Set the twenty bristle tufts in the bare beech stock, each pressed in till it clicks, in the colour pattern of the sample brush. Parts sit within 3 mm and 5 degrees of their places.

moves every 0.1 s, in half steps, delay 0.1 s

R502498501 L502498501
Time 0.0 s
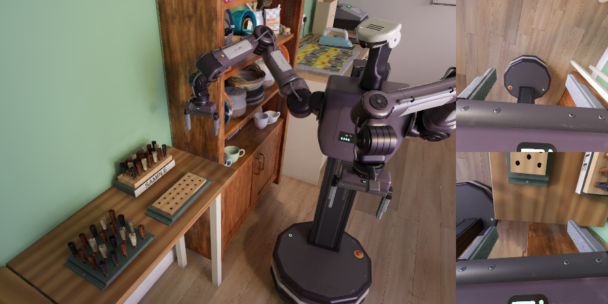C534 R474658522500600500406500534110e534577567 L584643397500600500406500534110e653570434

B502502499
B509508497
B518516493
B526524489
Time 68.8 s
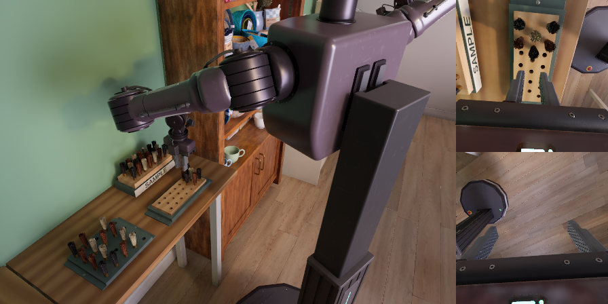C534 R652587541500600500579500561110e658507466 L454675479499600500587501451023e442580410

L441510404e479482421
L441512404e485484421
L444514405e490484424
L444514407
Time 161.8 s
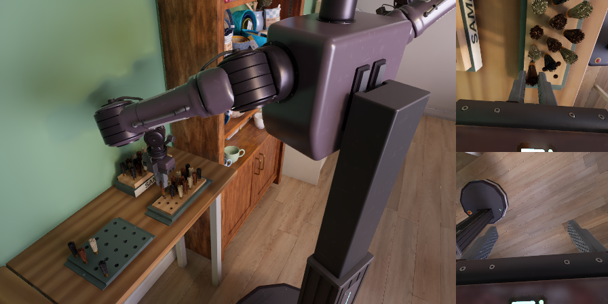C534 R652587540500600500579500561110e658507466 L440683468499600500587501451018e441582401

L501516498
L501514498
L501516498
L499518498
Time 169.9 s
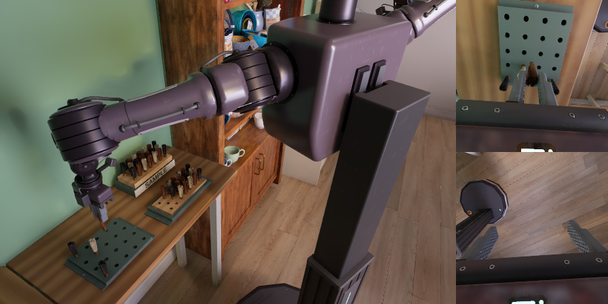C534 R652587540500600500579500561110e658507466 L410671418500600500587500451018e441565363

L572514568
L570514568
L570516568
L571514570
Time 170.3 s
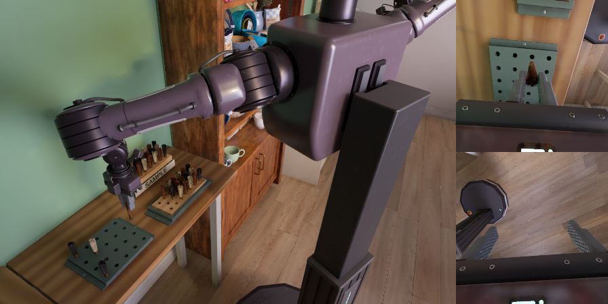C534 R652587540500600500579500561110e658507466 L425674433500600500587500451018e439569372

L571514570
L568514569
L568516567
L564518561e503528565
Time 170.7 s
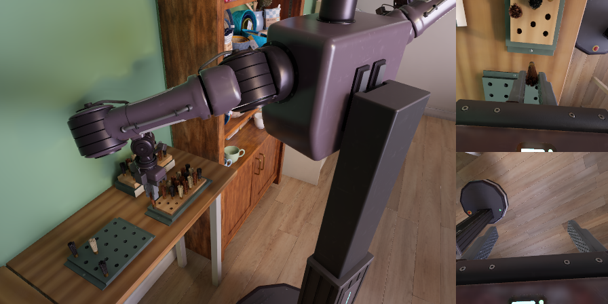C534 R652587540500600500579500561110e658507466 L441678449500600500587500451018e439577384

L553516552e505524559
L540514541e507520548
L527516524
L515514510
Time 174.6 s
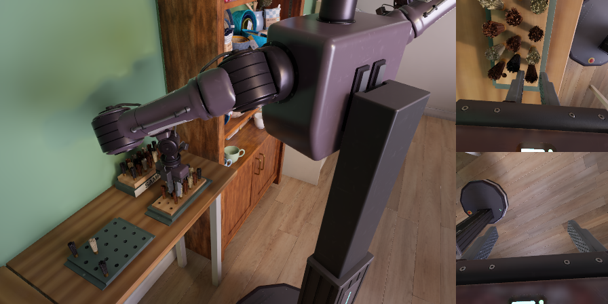C534 R652587541500600500579500561110e658507466 L453684461500600500587500451023e440581394

L462448460
L438476438
L424496427e496470439
L422506424e499470442
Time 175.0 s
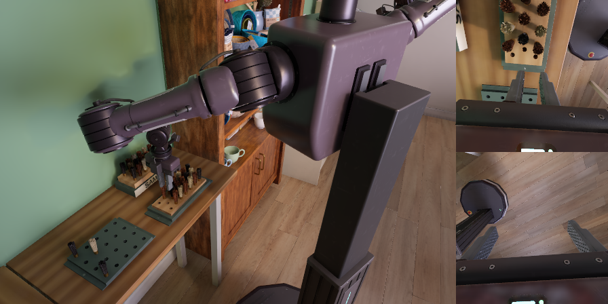C534 R652587540500600500579500561110e658507466 L443674452500600500587500451029e438574382

L422510424
L422510426
L424508425
L424508425
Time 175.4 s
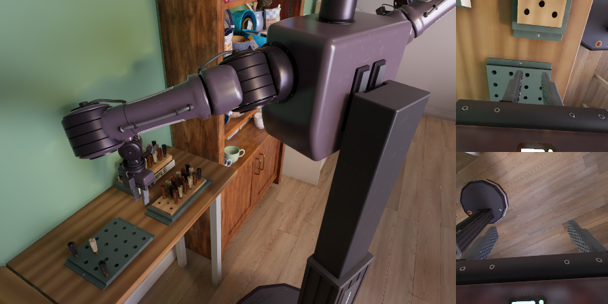C534 R652587540500600500579500561110e658507466 L425676435500600500587500451029e439570371

L424508425
L424508427
L424510427
L430514432
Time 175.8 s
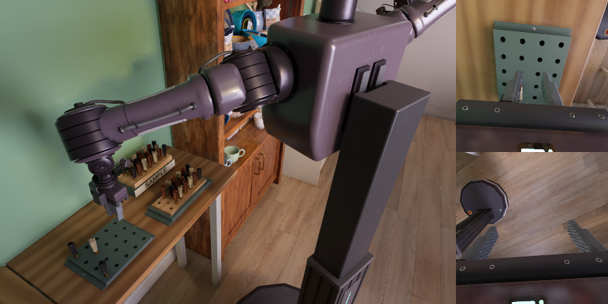C534 R652587540500600500579500561110e658507466 L408678419500600500587500451029e440568366

L444520445
L460526459
L477526477
L491522490
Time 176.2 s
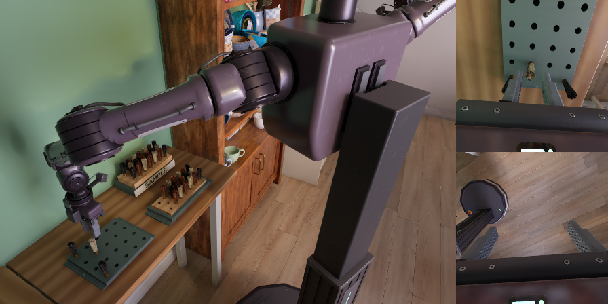C534 R652587540500600500579500561110e658507466 L396684408500600500587500451029e440570368

L499512496
hold
hold
hold
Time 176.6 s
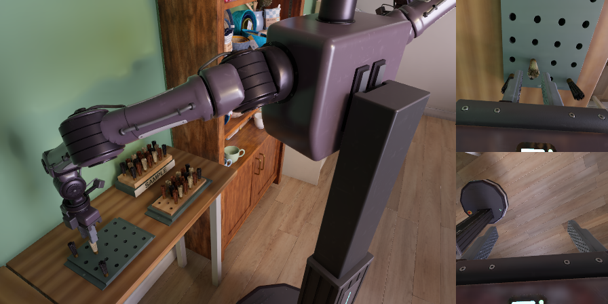C534 R652587540500600500579500561110e658507466 L396686408500600500587500451029e440571369

hold
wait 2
L502498501
hold
hold
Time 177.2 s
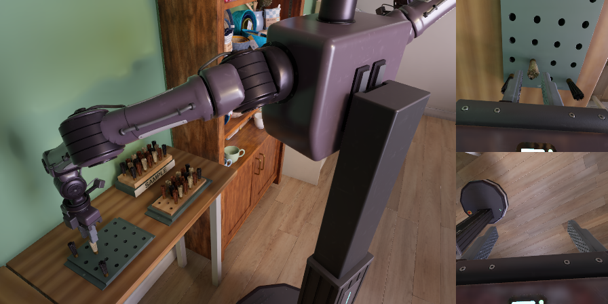C534 R652587540500600500579500561110e658507466 L396686408500600500587500451029e440571369

hold
L503514497
L505528497e498510515
L503528497
L499518498
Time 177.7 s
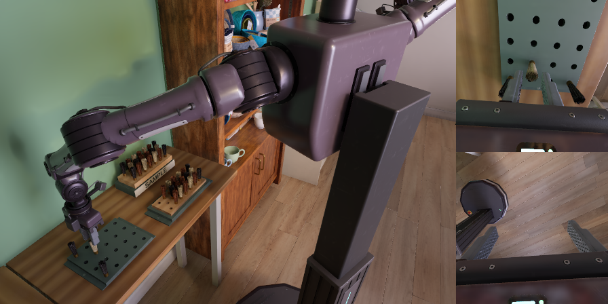C534 R652587540500600500579500561110e658507466 L397690408500600500587500451029e440573371

L501510498
L501504498
hold
hold
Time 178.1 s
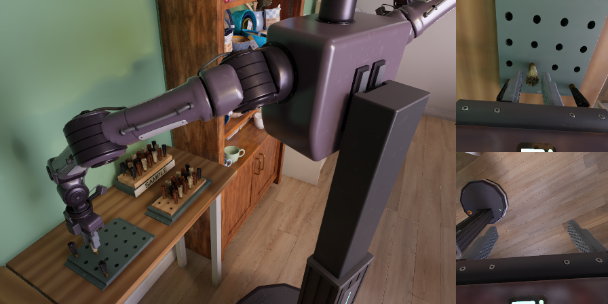C534 R652587540500600500579500561110e658507466 L396692408500600500587500451029e440574372

L502498499500500500471
hold
hold
hold
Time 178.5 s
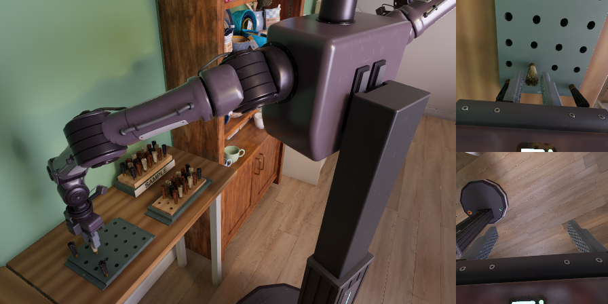C534 R652587540500600500579500561110e658507466 L396692408500600500587500451019e440574372

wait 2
L501496498
L501480498
L502460501
L513440511
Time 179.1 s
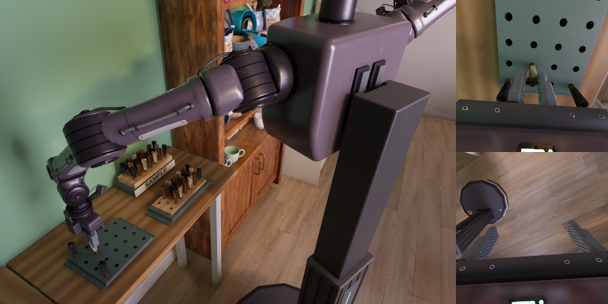C534 R652587540500600500579500561110e658507466 L396689408500600500587500451018e440571369

L526432526
L546450548
L566474567
L573492580
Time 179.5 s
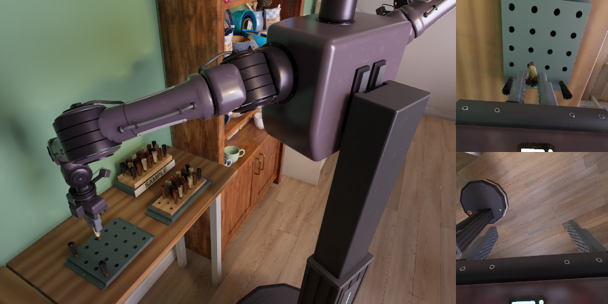C534 R652587540500600500579500561110e658507466 L406677418500600500587500451018e440567366

L572502582
L573506580e491516542
L575506579
L573504578
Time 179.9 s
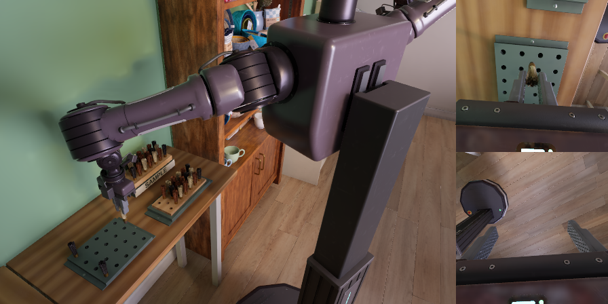C534 R652587540500600500579500561110e658507466 L420678434500600500587500451018e439571375

L573506578
L572508576
L569508571
L556510562
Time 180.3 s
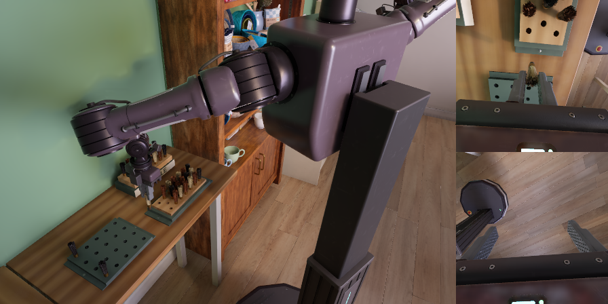C534 R652587540500600500579500561110e658507466 L436680451500600500587500451018e439577387

L544512546
L529512530
L516512514
L507508504
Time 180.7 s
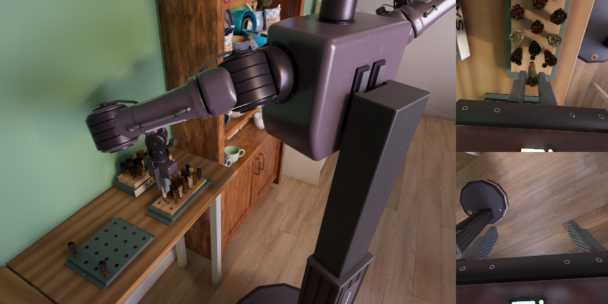C534 R652587541500600500579500561110e658507466 L444683461500600500587500451018e440581395

hold
hold
hold
hold
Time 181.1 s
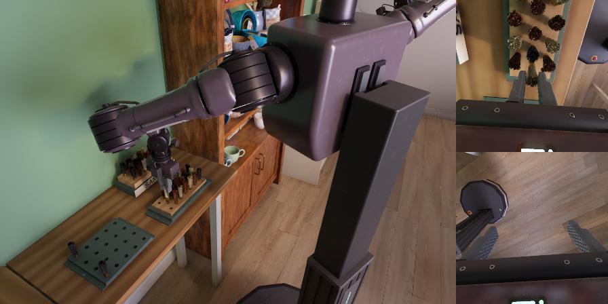C534 R652587540500600500579500561110e658507466 L445683461500600500587500451018e440581395

hold
L499498496
L497498495
hold
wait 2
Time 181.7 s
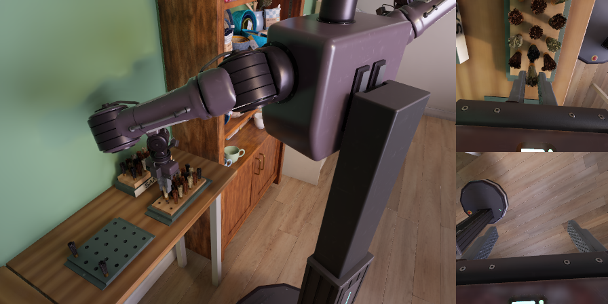C534 R652587540500600500579500561110e658507466 L445683461500600500587500451018e440581395

L502506499
L502514501
L500516500
L499514498e501500510
L499516496
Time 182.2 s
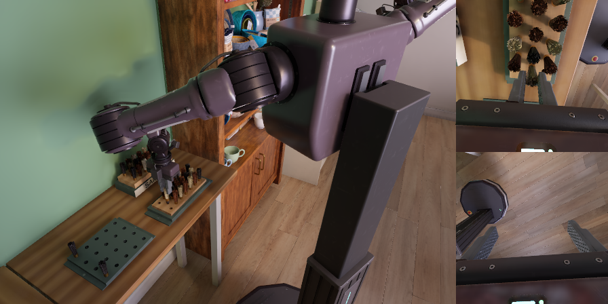C534 R652587540500600500579500561110e658507466 L445686462500600500587500451018e440582396

L499518496
L501520498
L501520498
L499520498
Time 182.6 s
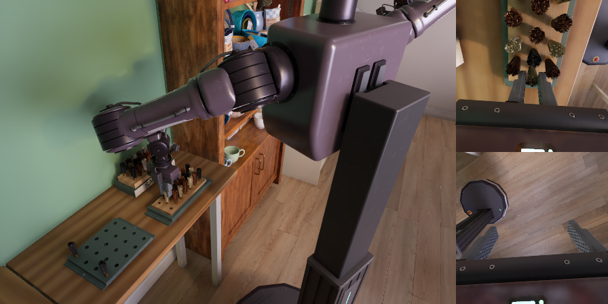C534 R652587540500600500579500561110e658507466 L445689462500600500587500451018e441583397

L499520496500500500500
hold
hold
L501508496
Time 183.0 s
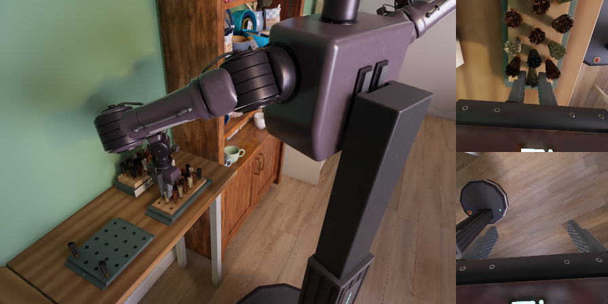C534 R652587540500600500579500561110e658507467 L445690462499600500587501451018e441583397

L501500496500500500510
L501498496500500500505
hold
hold
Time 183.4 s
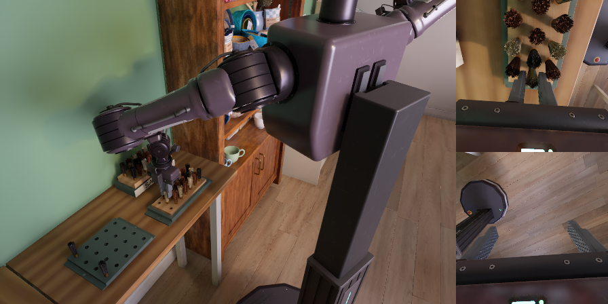C534 R652587541500600500579500561110e658507466 L445690462499600500587501451023e441583397

L501494498
L501478498
L499460498
L496438493
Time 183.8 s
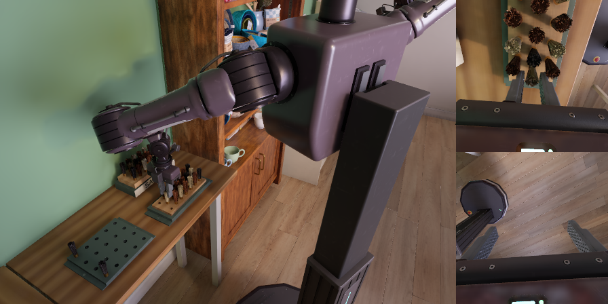C534 R652587540500600500579500561110e658507466 L445687461499600500587501451023e440582395

L490428478500500500506
L477450446
L463480417
L457502400499500498500
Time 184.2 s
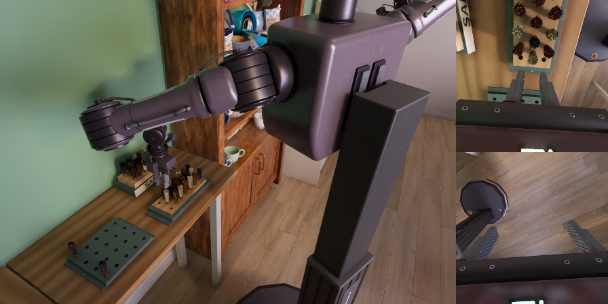C534 R652587541500600500579500561110e658507466 L441675454499600500587501451025e438575383

L454512398
L455514400
L457514402
L457512402
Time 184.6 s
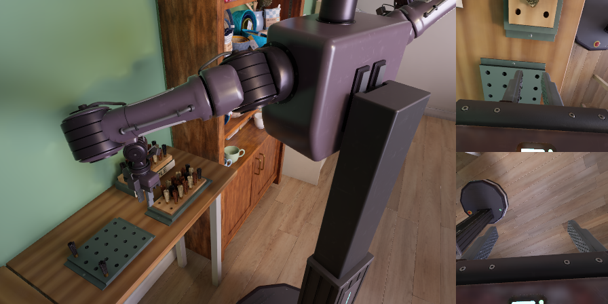C534 R652587540500600500579500561110e658507466 L431677432500600500587500451029e440569367

L457512400
L455512400
L455514402
L458514406
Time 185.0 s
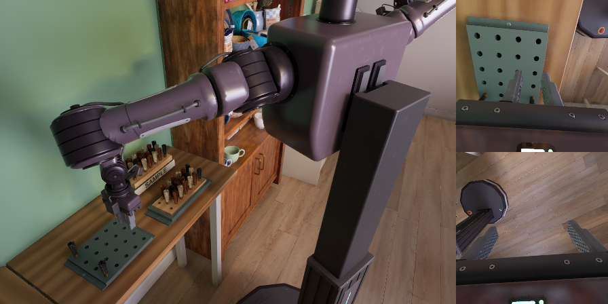C534 R652587540500600500579500561110e658507466 L421680410500600500587500451029e444563356

L460514411
L467516424
L475516438
L483514459
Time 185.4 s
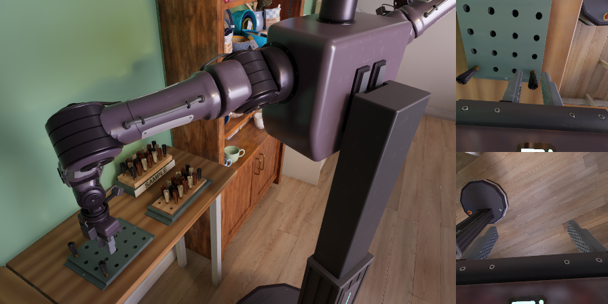C534 R652587540500600500579500561110e658507467 L413684392500600500587500451029e446560352

L490512478
L498508492
hold
hold
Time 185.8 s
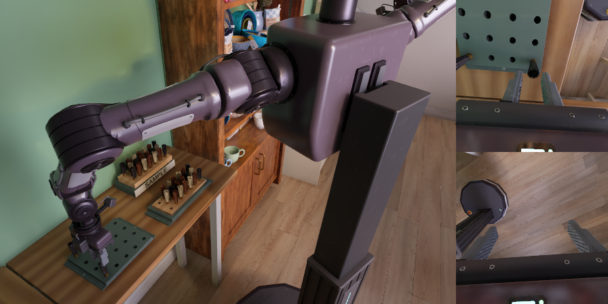C534 R652587540500600500579500561110e658507467 L410686388500600500587500451029e446561352

L501498498
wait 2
L502500499
L504500501
hold
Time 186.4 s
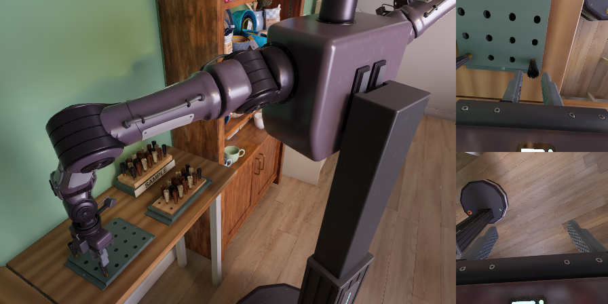C534 R652587540500600500579500561110e658507466 L411686388500600500587500451029e446561352

L502498499
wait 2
L501514496
L502526493
L503526495
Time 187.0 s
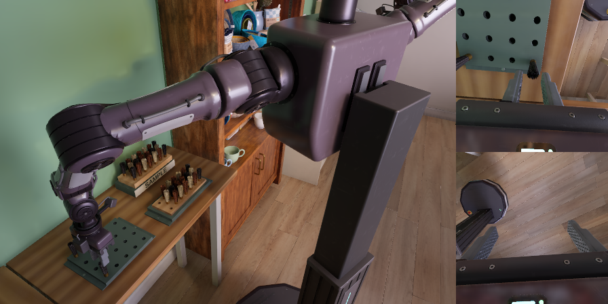C534 R652587540500600500579500561110e658507466 L411688388500600500587500451029e446562353

L501518498
L499510498
L502504499
hold
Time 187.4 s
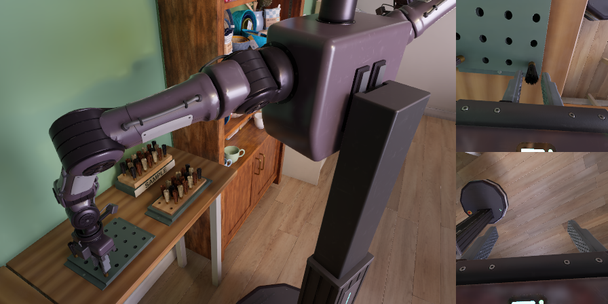C534 R652587540500600500579500561110e658507466 L411692387500600500587500451029e445564354

hold
L499500498500500500471
hold
L502498499
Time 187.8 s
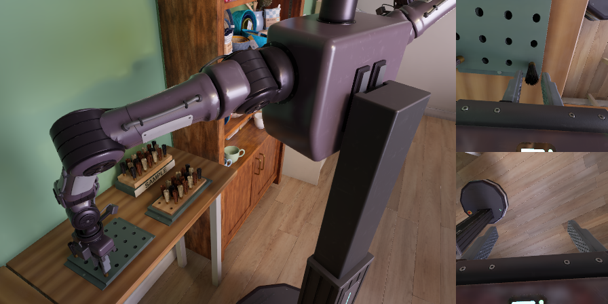C534 R652587540500600500579500561110e658507466 L411692387500600500587500451024e445564355

L502498499
hold
hold
L502496499
L502482499
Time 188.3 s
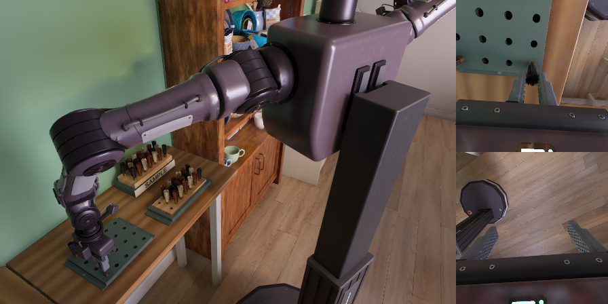C534 R652587540500600500579500561110e658507466 L411692387500600500587500451018e445564354

L502464501
L506446513
L512438528
L523456556
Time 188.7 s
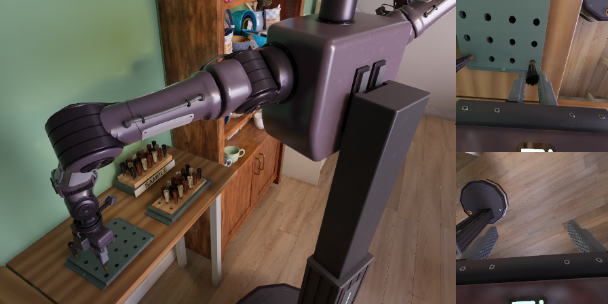C534 R652587540500600500579500561110e658507466 L412681391500600500587500451018e447559351

L531482583
L534498595e479524539
L534502595
L534500595
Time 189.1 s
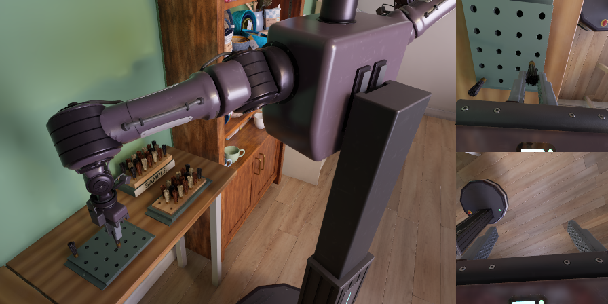C534 R652587540500600500579500561110e658507467 L419679411500600500587500451018e443563358

L537502592
L535500592
L533500593
L534502595
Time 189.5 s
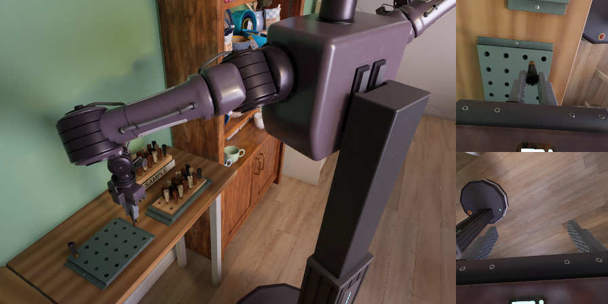C534 R652587540500600500579500561110e658507466 L426680431500600500587500451018e440571370

L534502595
L532504589e494524576
L531504585
L526506572
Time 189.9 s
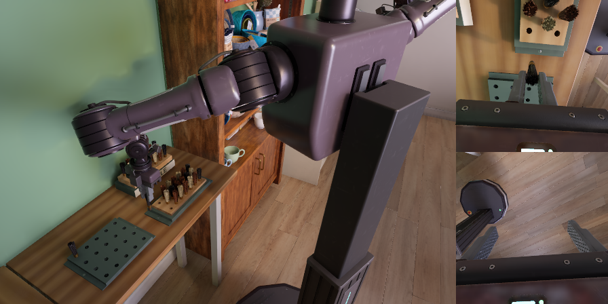C534 R652587541500600500579500561110e658507466 L433681452500600500587500451018e438577387

L521508554
L514510536
L507510519
L503506505
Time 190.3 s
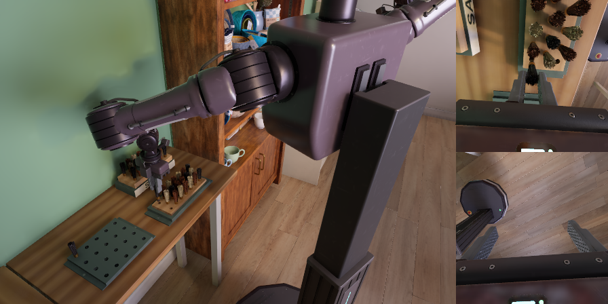C534 R652587541500600500579500561110e658507466 L437683461500600500587500451018e440580395

L501502498
hold
hold
hold
hold
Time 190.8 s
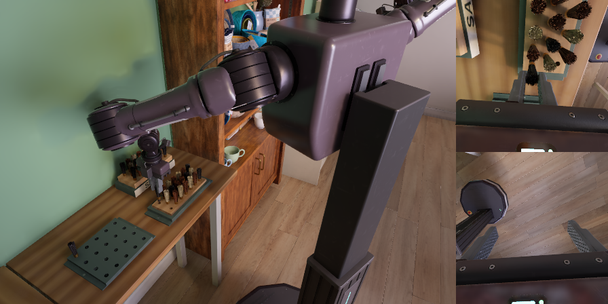C534 R652587540500600500579500561110e658507466 L437683461500600500587500451018e440580395

L499506498
L497512497
L499514496
L499514498
L499516498
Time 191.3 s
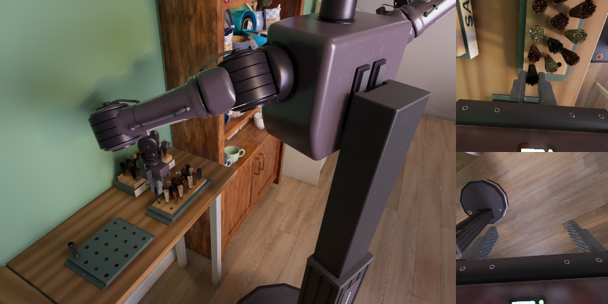C534 R652587540500600500579500561110e658507466 L437686461500600500587500451018e440581396

L501518496
L501520498
L499520498
L501520498
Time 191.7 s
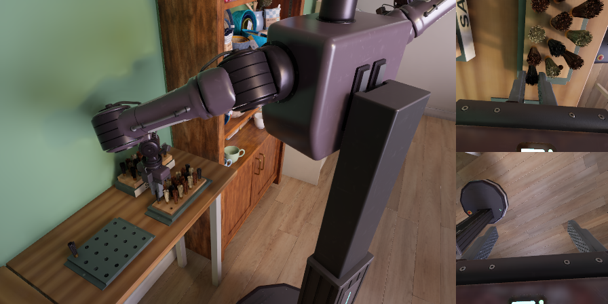C534 R652587540500600500579500561110e658507466 L437689461500600500587500451018e441583397

L501520496
hold
hold
L501508496
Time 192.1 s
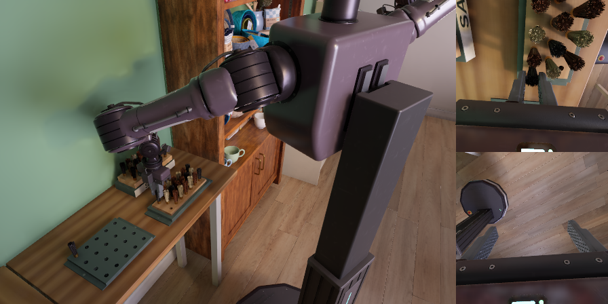C534 R652587540500600500579500561110e658507467 L437690461500600500587500451018e441583397

L501498496500500500510
L501498496500500500505
hold
hold
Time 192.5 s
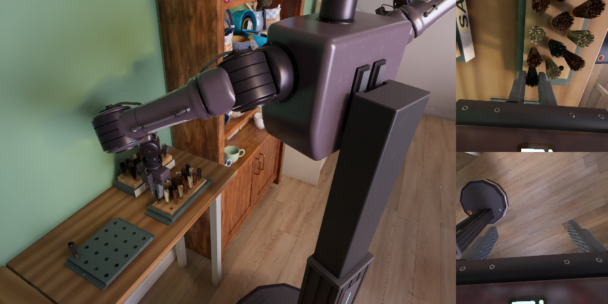C534 R652587541500600500579500561110e658507466 L437690461500600500587500451018e441583397

hold
L499498498
L499496498
L499480498
